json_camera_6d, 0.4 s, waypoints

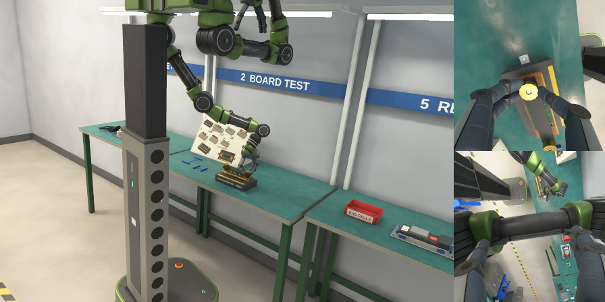R 98 -512 1386, -6 95 32, 79 -15 60, 126, tips 0 -75 146, 12 74 147, -12 74 147. L 113 110 1808, -5 95 32, -89 10 -44, 20, tips 0 20 145, 12 -17 145, -12 -18 146. Base. Camera 1572, 6 -95 -32
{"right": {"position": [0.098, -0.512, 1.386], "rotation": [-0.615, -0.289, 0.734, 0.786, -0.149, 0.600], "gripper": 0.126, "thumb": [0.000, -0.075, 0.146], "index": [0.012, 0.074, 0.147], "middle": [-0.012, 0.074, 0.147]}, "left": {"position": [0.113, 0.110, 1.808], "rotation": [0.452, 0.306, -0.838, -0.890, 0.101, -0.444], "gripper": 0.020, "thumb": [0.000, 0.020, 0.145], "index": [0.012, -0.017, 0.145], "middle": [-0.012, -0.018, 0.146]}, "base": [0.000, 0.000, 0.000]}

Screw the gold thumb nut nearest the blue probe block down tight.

{"right": {"position": [0.098, -0.513, 1.387], "rotation": [-0.615, -0.288, 0.734, 0.786, -0.150, 0.600], "gripper": 0.126, "thumb": [0.000, -0.075, 0.146], "index": [0.012, 0.074, 0.147], "middle": [-0.012, 0.074, 0.147]}, "left": {"position": [0.114, 0.109, 1.810], "rotation": [-0.539, 0.242, -0.807, -0.840, -0.222, 0.494], "gripper": 0.006, "thumb": [0.000, 0.010, 0.142], "index": [0.012, -0.013, 0.144], "middle": [-0.012, -0.012, 0.145]}, "base": [0.000, 0.000, 0.000]}
